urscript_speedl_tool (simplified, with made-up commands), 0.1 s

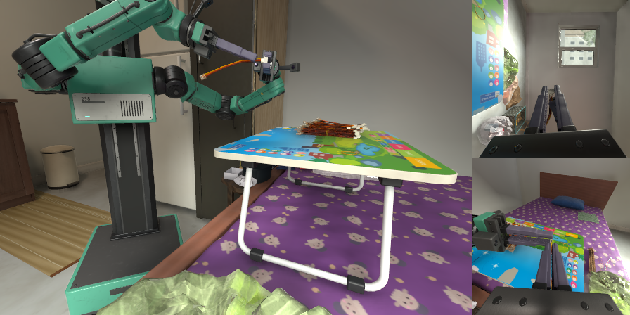R 36 -109 567, 91 38 -15, -16 0 -99, 2. L 74 -102 571, -15 4 -99, 9 -99 -6, 12. Camera 835, 0 23 97, 100 0 0

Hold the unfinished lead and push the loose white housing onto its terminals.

right: speedl(in_tool([0.000, 0.000, 0.000, 0.00, 0.00, 0.00]), a=5)
right: rq_move(255)
left: speedl(in_tool([0.000, 0.000, 0.021, 0.00, 0.00, 0.00]), a=5)
left: rq_move(255)
